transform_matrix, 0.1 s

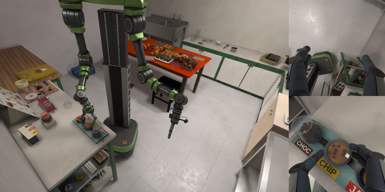R 444 -69 62, 57 12 -81, 20 -98 0, 64, tips 0 -41 145, 12 38 146, -12 42 146. L 438 592 168, 3 1 -100, 96 -28 2, 126, tips 0 75 145, 12 -74 147, -12 -74 147. Base. Camera 1157 468 1022, -77 -10 -63, -18 98 5
right matrix: 0.794 0.201 0.573 0.444 0.164 -0.980 0.115 -0.069 0.585 0.003 -0.811 0.062; gripper: 0.064; thumb: 0.000 -0.041 0.145; index: 0.012 0.038 0.146; middle: -0.012 0.042 0.146
left matrix: 0.283 0.959 0.029 0.438 0.959 -0.283 0.014 0.592 0.022 0.024 -0.999 0.168; gripper: 0.126; thumb: 0.000 0.075 0.145; index: 0.012 -0.074 0.147; middle: -0.012 -0.074 0.147
base: 0.000 0.000 0.000

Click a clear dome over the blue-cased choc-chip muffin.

right matrix: 0.801 0.201 0.564 0.444 0.164 -0.980 0.116 -0.069 0.576 0.000 -0.818 0.064; gripper: 0.048; thumb: 0.000 -0.032 0.145; index: 0.012 0.034 0.146; middle: -0.012 0.033 0.146
left matrix: 0.283 0.959 0.027 0.439 0.959 -0.283 0.014 0.592 0.021 0.022 -1.000 0.168
